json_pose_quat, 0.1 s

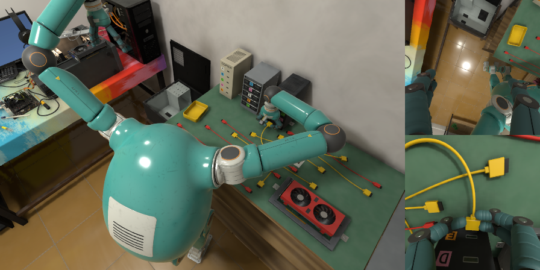R 505 -290 829, 15 -7 -99, 23 97 -3, 15, tips 0 -18 129, 12 12 129, -12 17 131. L 329 389 1221, 0 0 -100, 0 -100 0, 126, tips 0 75 145, 12 -74 147, -12 -74 147. Base. Camera -296 -333 1722, 55 28 -79, 41 -91 -4
{"right": {"position": [0.505, -0.290, 0.829], "rotation": [0.079, 0.115, 0.990, -0.024], "gripper": 0.015, "thumb": [0.000, -0.018, 0.129], "index": [0.012, 0.012, 0.129], "middle": [-0.012, 0.017, 0.131]}, "left": {"position": [0.329, 0.389, 1.221], "rotation": [0.000, 1.000, 0.000, 0.000], "gripper": 0.126, "thumb": [0.000, 0.075, 0.145], "index": [0.012, -0.074, 0.147], "middle": [-0.012, -0.074, 0.147]}, "base": [0.000, 0.000, 0.000]}

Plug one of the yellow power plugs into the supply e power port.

{"right": {"position": [0.508, -0.292, 0.829], "rotation": [0.083, 0.115, 0.990, -0.027], "gripper": 0.000, "thumb": [0.000, -0.008, 0.125], "index": [0.012, 0.007, 0.127], "middle": [-0.012, 0.006, 0.127]}}
